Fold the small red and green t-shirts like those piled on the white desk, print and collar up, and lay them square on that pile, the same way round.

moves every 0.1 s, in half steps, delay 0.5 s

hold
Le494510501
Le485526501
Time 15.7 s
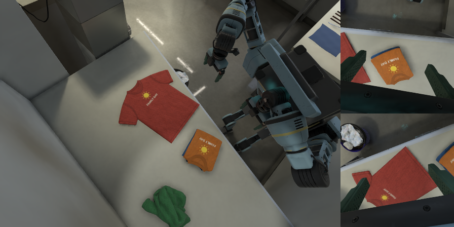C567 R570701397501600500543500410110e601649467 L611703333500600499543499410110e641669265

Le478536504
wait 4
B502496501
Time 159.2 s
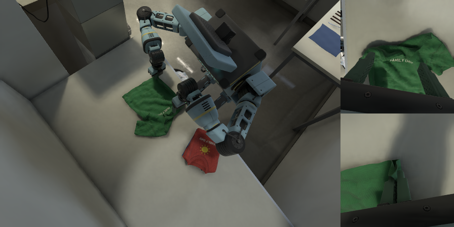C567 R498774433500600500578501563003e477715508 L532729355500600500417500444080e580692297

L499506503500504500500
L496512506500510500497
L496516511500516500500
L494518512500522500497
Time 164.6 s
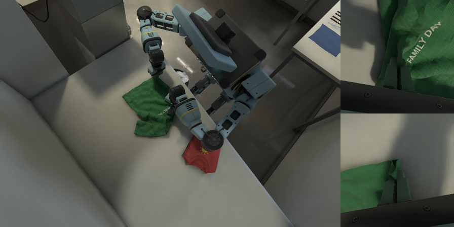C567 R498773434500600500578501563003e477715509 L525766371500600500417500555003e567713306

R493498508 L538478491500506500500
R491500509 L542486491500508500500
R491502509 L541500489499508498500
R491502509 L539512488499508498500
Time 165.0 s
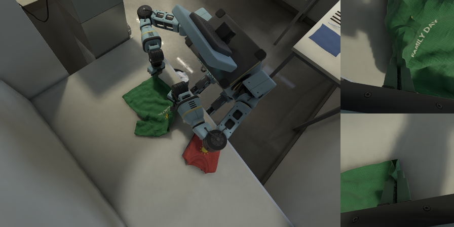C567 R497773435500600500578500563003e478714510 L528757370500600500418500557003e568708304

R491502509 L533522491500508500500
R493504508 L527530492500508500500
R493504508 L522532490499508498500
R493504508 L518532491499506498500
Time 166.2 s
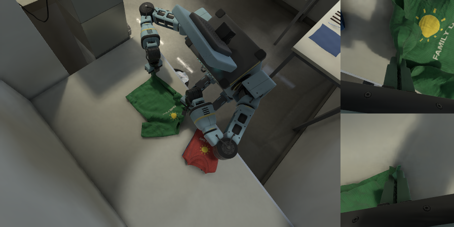C567 R493774439500600499578501563003e481714515 L546764365500600501427499568003e581713296

hold
L494500507
L489500514
L492500511
L496498502
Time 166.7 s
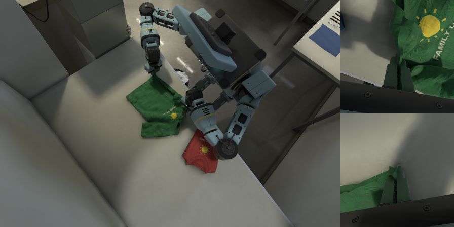C567 R493774439500600499577500563003e480714515 L546764365500600501426499568003e581713296

hold
hold
hold
R498502501 L499500498
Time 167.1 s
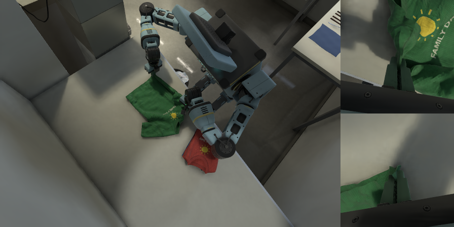C567 R493774439500600499577500563003e480714515 L544764368500600500426500568003e578713298

R496502500 L496500497 B499500500
R492500497 L493500494 B497501500
R489500496 L490500494 B495501500
R487500495 L488498493 B492500500
R484500494 L482498491 B490500501
R481500493 L480498490 B489501501
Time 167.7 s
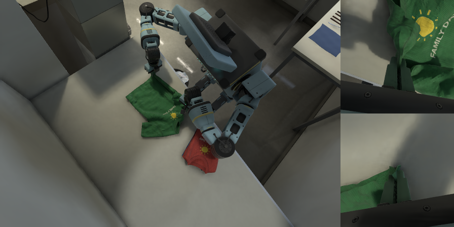C567 R492774439500600500578500563003e481714515 L544764368500600500426500568003e578713298

R478500491 L479500488 B488501500
R474500488 L475500485 B487501500
R472500489 L473498486 B486501501
R472500489e492492484 L473498484498502501500 B485501501
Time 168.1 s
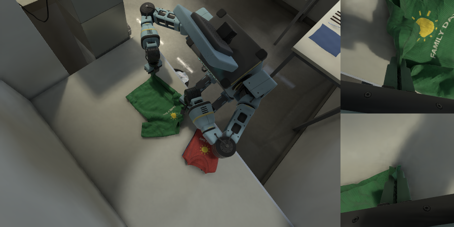C567 R492774439500600500577500563003e483714516 L544764368500600501426500568003e581713300

R472500487 L472500482 B484501500
R469498486 L470500483 B484501500
R470500488 L471500485 B485501501
R472500489 L471500485 B485501501
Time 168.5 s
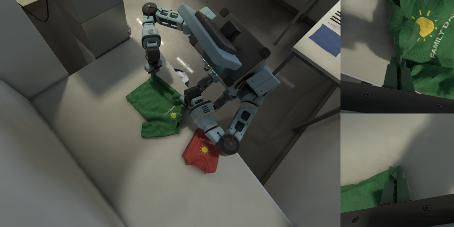C567 R493774439500600500577500564003e486714516 L544764368500600501426500568003e586713303

R474500488 L473500484 B486501500
R475500490 L476498487 B487501500
R478500491500502500500 L479498488 B488501501
R479500492 L479500488 B489500501
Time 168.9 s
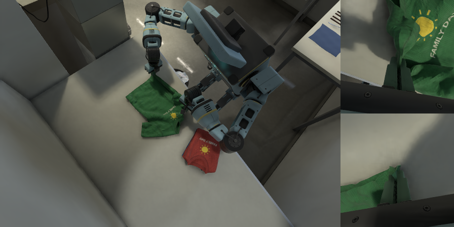C567 R493774439500600499577500564003e491713516 L544764368500600500427500568003e591713306

R481500493 L484500490 B491500500
R485502496 L487500491 B493501500
R489502496 L489500492 B495501500
R494500496 L493500494
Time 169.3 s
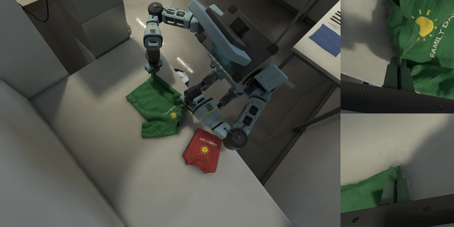C567 R493774439501600499577500563003e495714516 L545764368500600500427500568003e595712310

hold
hold
hold
hold
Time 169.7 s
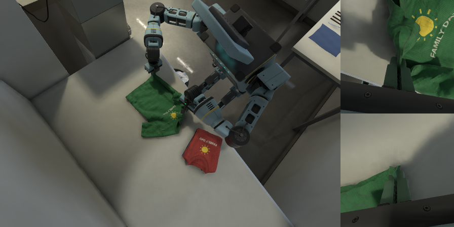C567 R493774439501600499578500563003e497714517 L545764368500600500426500568003e598713312

R500500500500500500500 L500500500500500500500
hold
hold
R499494503499500503500 L500494500496500502500
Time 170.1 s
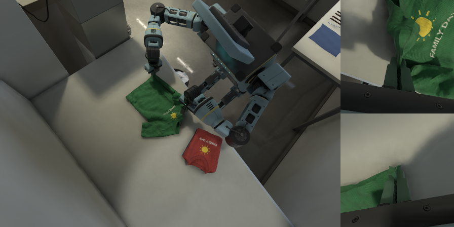C567 R493774439501600499578500563003e497714516 L544764368500600500427499568003e598713312

R499490503498500505500 L501488502492502506500
R499486503496500506500 L501482502488504512500
R499482503495500509500 L501480502485502516500
R499478503493500512500 L501476502482502518500
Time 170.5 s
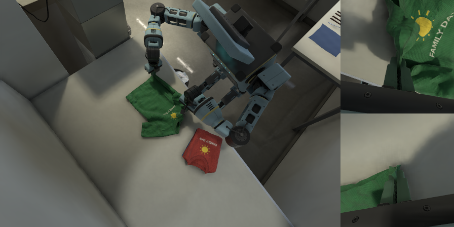C567 R493774439501600499577500563003e497714516 L544764368499600501426499568003e598713312

R499476503491500513500 L502472504479504521500
R499474503491500513500 L502468504477504522500
R498472501491502513500 L500468504477504522500
R499474503493502512500 L500470504479504521500
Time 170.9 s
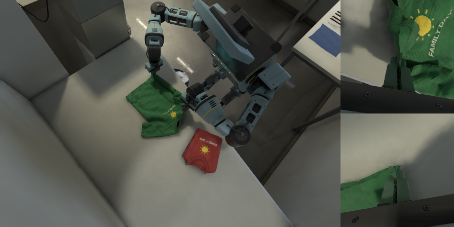C567 R493771439495600495577507563003e498713519 L544760369489599492428498569003e597710312

R497476504493500512500 L502470504478504524500
R497476504491500513500 L502472504478504524500e483472515
R499476503489500514500 L501478502479504521500e484458517
R499476503487500515500 L500482500479502521500e482448522
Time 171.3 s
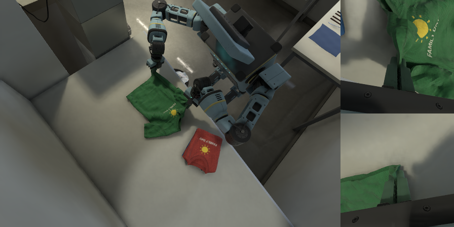C567 R493766439487598488576517562003e500711523 L545754370475594479430497571003e595705314

R496478502488500517500 L500484500480500523500e479446526
R496480502490500516500 L500484500479500521500e477448531
R498480501488500517500 L501486497477502522500e477446535
R497480504488500517500 L502486499477502522500e474448543
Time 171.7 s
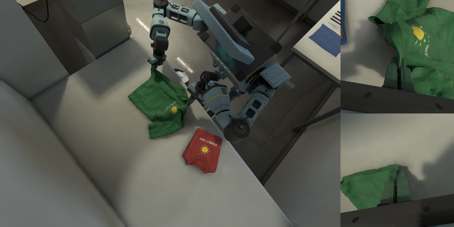C567 R493761440478596481574529560003e502710527 L545749370458584465433497574003e591698317

R497480504487500515500 L502486499479500521500e473450550
R497482504489502514500 L502488499481500520500e474456548
R499484503491502513500 L502490499484500517500e478460546
R498486501494500510500 L501492497487500510500e485464543
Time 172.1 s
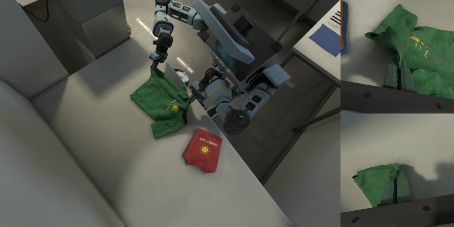C567 R493756440466590472569544557003e505709532 L545745370443567452434497575003e587687323

R496490500494500507500 L501494497490500507500e489474534
hold
L502500499498500501500
hold
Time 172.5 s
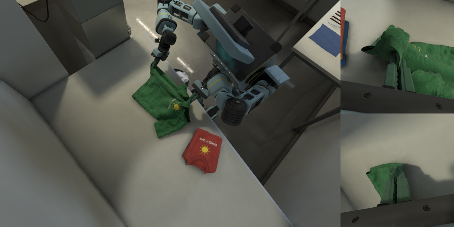C567 R493752441458584465565555553003e508708536 L545742371434551445435497576003e581677333

hold
hold
hold
R502504504502500499500 L503506501502498495500
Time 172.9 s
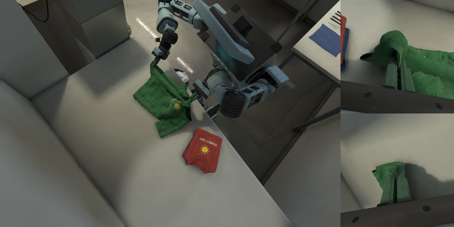C567 R492751440456582463564557552003e508708537 L545741371432547444435498576003e580674337

R505508506505502496500 L505512502506500490500
R509512509506502493500 L509518505511500486500
R511514508507502492500 L512522506514500482500
R511516510510502489500 L513524509518502478500
R512518512511502486500 L514528511522502476500
R512520512511502486500 L514530511522502476500
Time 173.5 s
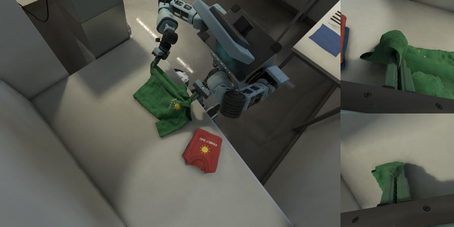C567 R493752441457583465565555552003e508708537 L545742371433550445435498576003e580674336

R515522513513502485500 L514530511522504476500
R515522513511500486500 L515530513524504475500
R515522513511500486500 L517530512525504477500
R513522514510502489500 L517530512527506483500
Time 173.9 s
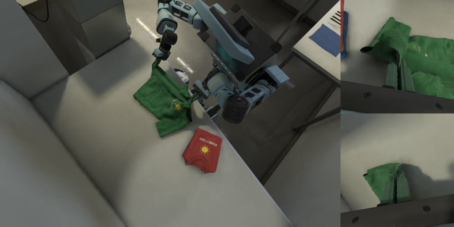C567 R496756443464589470569546555003e508709536 L548748373441566454436496577003e584677330

R512520512509502491500 L517530512530508488500
R515522513509500491500 L517532512531508490500
R515522513508500489500 L514530511531508490500
R515522513508500489500 L514530511532508487500
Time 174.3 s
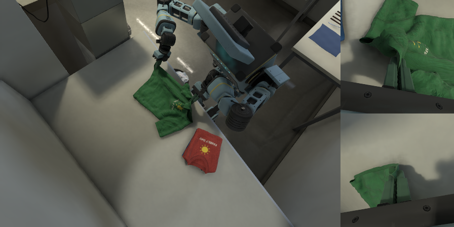C567 R499760446474594478574534558003e507710535 L551754376452582468437493578003e589682323

R513522514509500491500 L516530510532508489500e550530465
R512522512507500492500e498498496 L514530511532508493500e552536464
R511520510506500493500 L513526509530508499500
R511518508505500496500 L511526508532508502500
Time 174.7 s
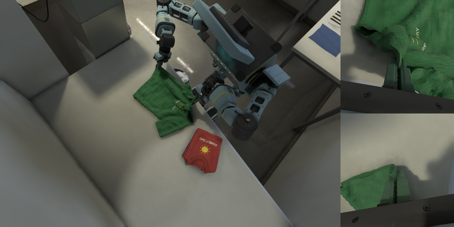C567 R502765448481597484576525560003e506711534 L554761378458590490441481578003e598690313

R511518508 L511526508531508505500
R508514507504502498500 L507522506529506506500
R505514506 L506518504525504506500
R504512505501500497500 L505516502520504504500
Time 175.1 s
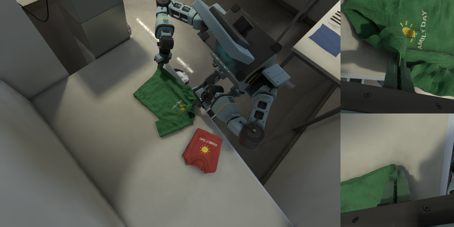C567 R505770450487598489577517561003e506711534 L557767381462592514444466575003e609697306

R504508505 L504512503514504502500
R502504504 L501506502
L502502499503500501500
hold
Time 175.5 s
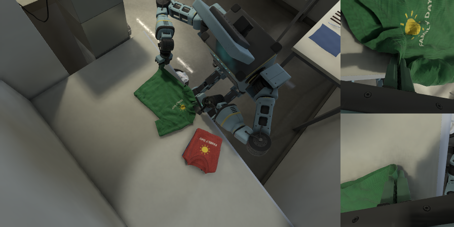C567 R507773452488599491578515561003e506712533 L559773382460585534449448569003e621706301

hold
hold
hold
hold
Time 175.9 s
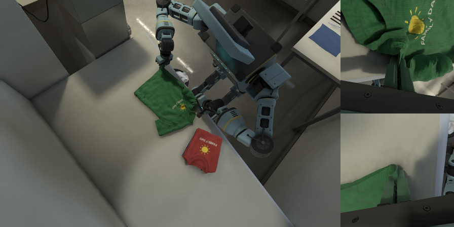C567 R507774452489599491578514561003e506712534 L559774383459582540451443566003e624708300

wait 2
L500500500
R500500500501500502525 L500500500500500500525
L503496496
R500494500502500499519 L507488492
R501478502501500497500 L513482485499500498500
R502464504501500497500 L517476479497498495500
R502458504503500496500 L519470475497496493500
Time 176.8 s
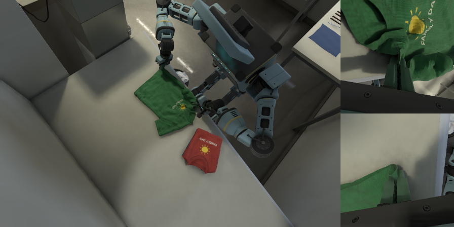C567 R507774452489599491578514561010e506712534 L559774383459582540451443566006e624708300

R501458502505500496505 L515468475496492491506
R497462499504500494500 L509468478496484486500
R495466498504500494504 L504470485497476484504e497466499
R492470497 L499470489497472484500e483466506
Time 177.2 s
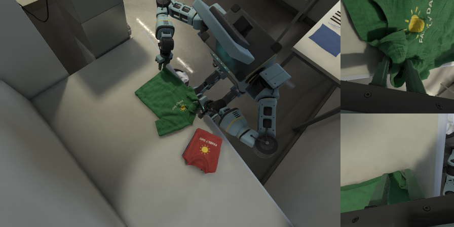C567 R507770453490599492578513561029e506711534 L562771379460583539449445566028e629705299

R491474495503500496503 L496470491497472484503
R493476494505500496500 L494472492499472483500
R493476494503500496504 L494472492498472481504
R491474495503500496500 L497472493496474482500
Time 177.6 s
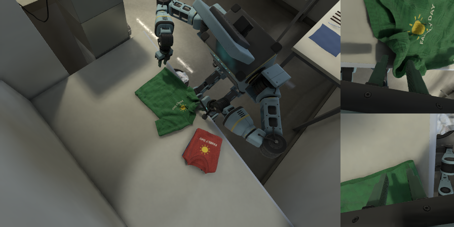C567 R507761453494600495578508561038e505709533 L564763375464587533437451560038e632698299

R491474495505500496504 L497472493497472484504
R491476495503500496500 L496474491497472484500
R490478494503500496503 L494474492497472484503e479468512
R490478494 L492476493498472486500e482468513
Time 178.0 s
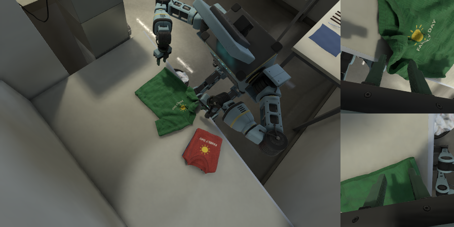C567 R505756452496600497578505562045e504707531 L563757373469592524420462545045e627692301

R488480493 L492480493498472487500
R487482491 L491482491499470489500
R486484489500500500505e494488487 L491484491498470490505
R486486489 L489486492498470492500
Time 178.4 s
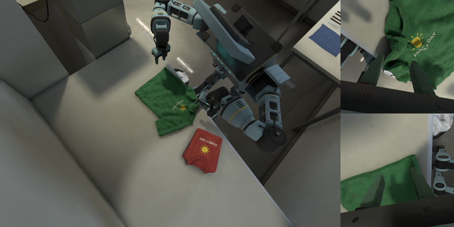C567 R503750451499600499579501562052e502705528 L563750371477596516408473527052e622685303

R485486492500500500503 L489486492498468492503
R485486492 L489486492498468490500
R484486490 L490486494498470490500
R486486489 L490486494498470492500e488480512
